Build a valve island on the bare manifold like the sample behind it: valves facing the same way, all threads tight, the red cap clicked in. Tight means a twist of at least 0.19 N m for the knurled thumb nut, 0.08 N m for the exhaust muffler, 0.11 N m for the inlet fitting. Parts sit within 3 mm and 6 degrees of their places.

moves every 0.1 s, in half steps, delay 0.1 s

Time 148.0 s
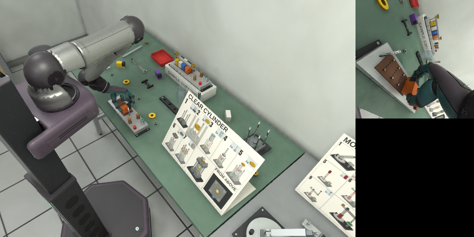C548 R434732481534584458578500563044t515516624i524576625m506576625r490542556l478542551e457623475

R500508498
R500508498
hold
hold
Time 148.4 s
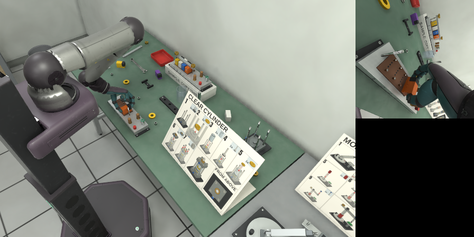C548 R434734481534584458578500563044t515516624i524576625m506576625r490542556l478542551e456624475

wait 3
Rt500511499i500495500m500495499
R502498498t500501500i500500501m500499500
R502496498t500498500i500502500m500502500
R502494496t500496500i500504500m500504500
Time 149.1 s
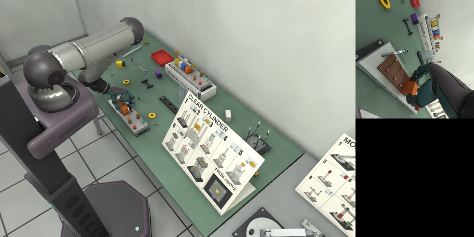C548 R434734481534584458578500563048t515514625i524577626m507577626r490542556l478542551e456624475

R500488496t500491500i500510500m500511500r500499502l500499501
R498480498t500485500i500515500m500516500l501497503
R491466507t500489500m500512500r500499506l500499504
R480458520502498500500r500499504l500499503
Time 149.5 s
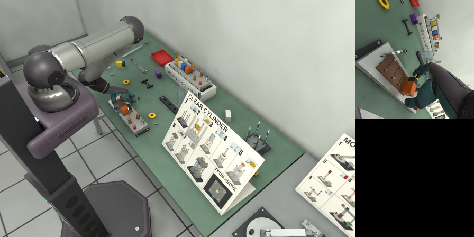C548 R434731481533584458578500563076t515501625i524592626m507592626r490541559l478540553e457622475

R457464547502494500500l500499505e474484521
R433476572502490500500r500500502e450502536
R408488597500488500500r500500502l501500504e429514548
R392494612500486500500r500500502e411522554
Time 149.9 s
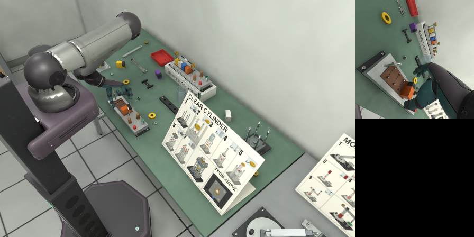C548 R426727491535585460575500566078t515500625i524593626m507594626r490540563l478539558e451621479

R382498621500486500500r500500502
R379500626502484500500r500500502
R377500628502484500500
R377498628502484500500e376528542
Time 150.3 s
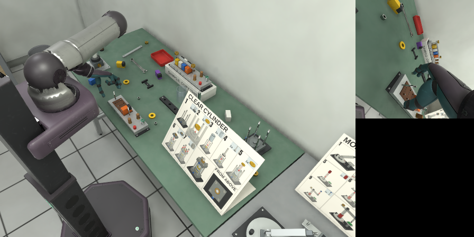C548 R408727511539584463570500572078t515500625i524593626m507594626r490540565l479539560e434625488

R377498628502484500500e373530534
R379498626502484500500e370534526
R382502621502484498500e367536517
R390506613502486498500
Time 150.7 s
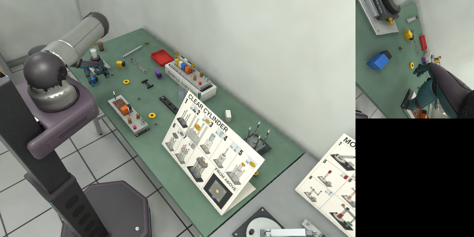C548 R389727531542584466564499577078t515500625i524593626m507594626r490540566l479539560e414629493

R411518592502488498500
R435526567502490500500
R462528540
R480522520
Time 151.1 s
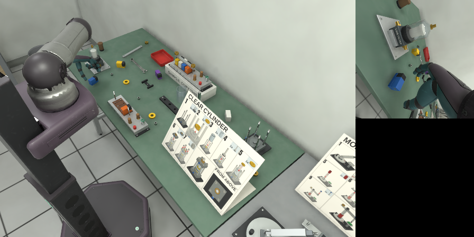C548 R377730544545584468560499580078t515500625i524593626m507594626r490540566l479539560e398636492

R493514509
R498506502
hold
hold
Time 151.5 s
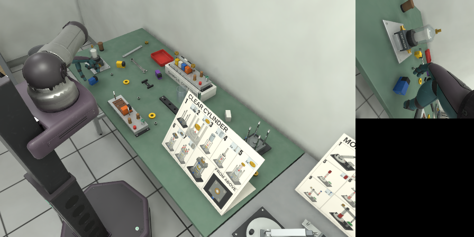C548 R376732545545584469559498581078t515500625i524593626m507594626r490540566l479539560e396637492

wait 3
R502508498t500504500i500496500m500495500
R502518498
R502534498i500496500m500495500
R502542498t500503500i500496500m500495500
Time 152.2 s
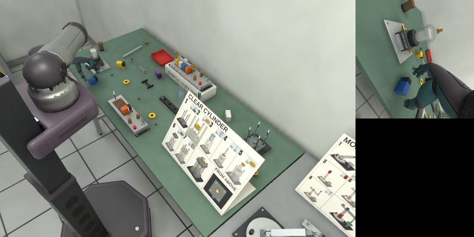C548 R376735545545584469559498581071t515503625i524589626m507589626r490540566l479539560e395639491

R502540496t500503500i500496500m500495500
R502530498t500503500i500496500m500495500
R500518496t500504500i500496500m500495500
Ri500496500m500495500
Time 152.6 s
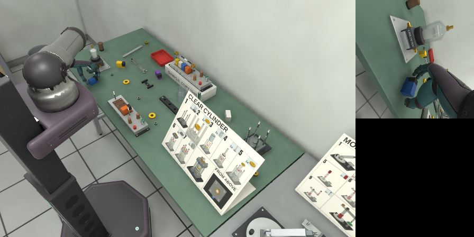C548 R376740545545584469559498581063t515506625i524585626m506583626r490540566l479539560e393643490

Rt500504500i500496500m500494500
R502500498t500504500i500495500m500494500
Rt500504500i500495500m500494500
Rt500504500i500495500m500494500
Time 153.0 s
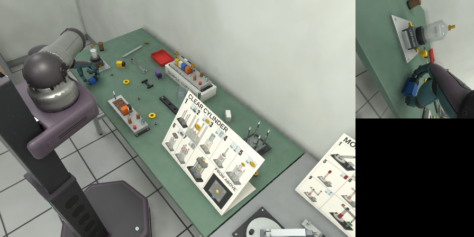C548 R376741545545584469559498581050t515511625i524578626m506575626r490540566l479539560e392644490

Rt500504500i500494500m500499500
Rt500499500i500494500
Ri500494500m500500499
Rt500508499i500497499m500494498l500500499
